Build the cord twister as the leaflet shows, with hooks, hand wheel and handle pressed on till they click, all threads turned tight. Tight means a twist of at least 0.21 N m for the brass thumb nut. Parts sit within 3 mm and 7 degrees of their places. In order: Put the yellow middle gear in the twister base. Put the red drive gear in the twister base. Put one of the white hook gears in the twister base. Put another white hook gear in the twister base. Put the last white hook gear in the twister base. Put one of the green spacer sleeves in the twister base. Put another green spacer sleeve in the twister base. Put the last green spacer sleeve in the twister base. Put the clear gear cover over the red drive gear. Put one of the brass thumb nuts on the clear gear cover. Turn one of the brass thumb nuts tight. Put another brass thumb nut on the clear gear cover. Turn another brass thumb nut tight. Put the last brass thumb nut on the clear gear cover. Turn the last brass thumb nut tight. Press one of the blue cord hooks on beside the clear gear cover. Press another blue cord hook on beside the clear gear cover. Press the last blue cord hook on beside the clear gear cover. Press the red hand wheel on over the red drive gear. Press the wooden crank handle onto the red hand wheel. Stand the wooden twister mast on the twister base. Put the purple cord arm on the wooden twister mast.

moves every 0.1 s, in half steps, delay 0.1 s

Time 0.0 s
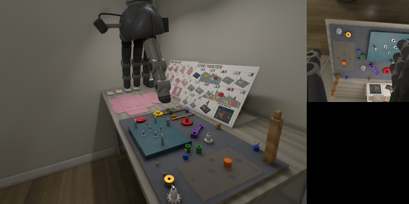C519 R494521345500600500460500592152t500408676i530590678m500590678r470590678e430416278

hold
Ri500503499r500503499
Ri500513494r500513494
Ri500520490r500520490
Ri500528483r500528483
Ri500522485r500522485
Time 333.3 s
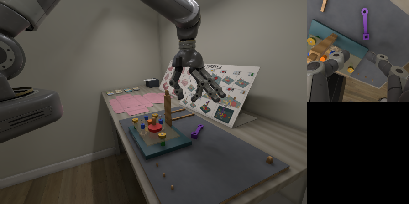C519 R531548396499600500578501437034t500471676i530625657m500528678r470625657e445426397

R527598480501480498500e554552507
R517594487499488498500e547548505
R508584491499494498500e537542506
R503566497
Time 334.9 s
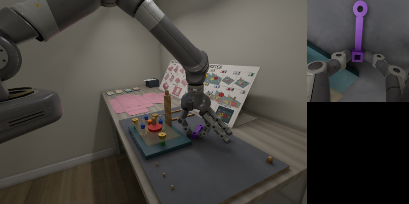C519 R536584392500600501585501448022t500475676i530623658m500521678r470625657e465447400

Rt500514495i500494505m500479492r500493506
Rt500515495i500492506m500478491r500491507
R500494500i500492506r500493505
R500488500t500514495i500492506r500495504
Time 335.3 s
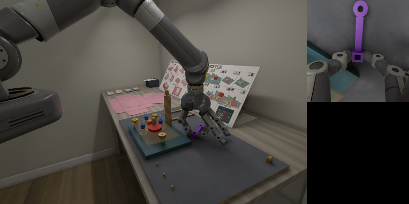C519 R536584392500600501585500448018t500478675i530616663m500519678r470613667e466447400

R500480500i500492505r500498501
R500472500i500492505
R500454500i500492505
R500436500i500492505r500496502
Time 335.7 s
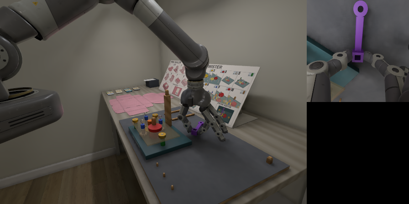C519 R536579392500600501585500448018t500478675i530607669m500519678r470608670e464444399

R500416500i500492505r500494504
R498404501i500492504r500493504
R498396501498496501500
R497396503499490502500r500498501
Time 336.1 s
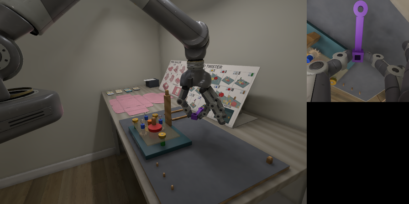C519 R536560392501600501586500448018t500478675i530598675m500519678r470602674e457435397

R495406504501480502500i500498501r500498501
R492420507500470500500
R488442508498464501500
R486462510499462502500
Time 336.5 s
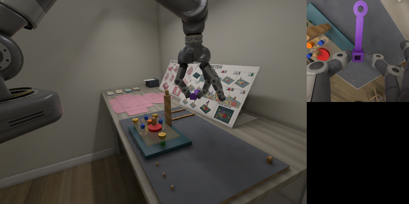C519 R535540393501600501593499464018t500478675i530595676m500519678r470600675e449424391

R490478509501464502500
R490484507500464500500
R488486508500464500500
R488486510501464502500
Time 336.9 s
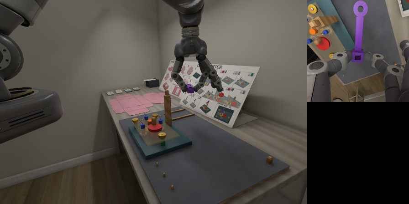C519 R532535395500600500600500492018t500478675i530595676m500519678r470599675e445420387

R488488508499464502500
R488488508500464500500
R488488508500464500500
R488488508500464500500
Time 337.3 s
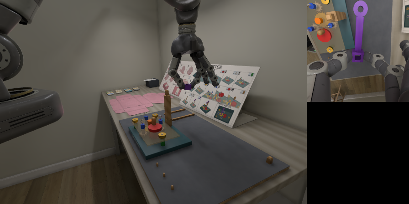C519 R529533397500600500598500520018t500478675i530595676m500519678r470599675e443417384

R488488508500462500500
R488486508500462500500
R488486508500464500500
R488488508501464502500
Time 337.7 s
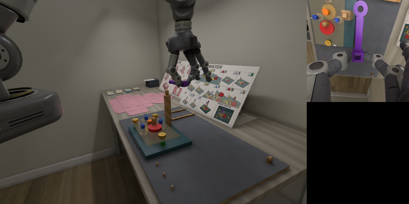C519 R527530399500600500588500547018t500478675i530595676m500519678r470599675e441415381

R488488508501464502500
R490488509500464500500
R488488510500464500500e489492497
R488488508500464500500
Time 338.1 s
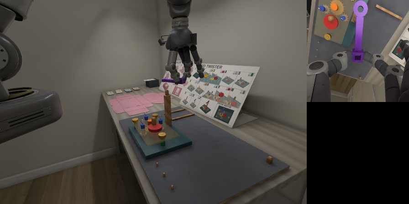C519 R524527401500600500571500570018t500478675i530595676m500519678r470599675e440413378

R488486508500464500500
R488486508500464500500
R488488508500464500500
R488488508500464500500
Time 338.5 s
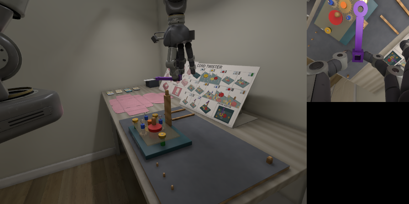C519 R521524402500600500549500587018t500478675i530595676m500519678r470599675e437411377

R488488508500464500500
R488488508498464501500
R488488510498464501500
R490486509500464500500
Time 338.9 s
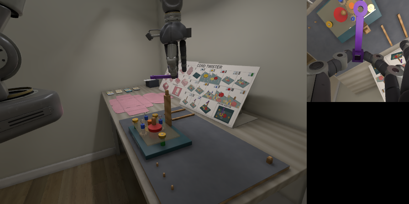C519 R519522404500600499522501597018t500478675i530595676m500519678r470599675e435409374

R488486508501464502500
R488488508500464500500
R488494508500464500500
R488500508500464500500
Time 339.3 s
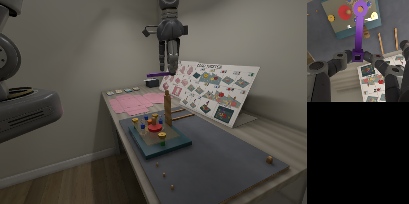C519 R516519406500600500494500600018t500478675i530595676m500519678r470599675e434408372

R490514507500464500500
R490532507500466500500
R492552507500474500500
R493562506500482500500
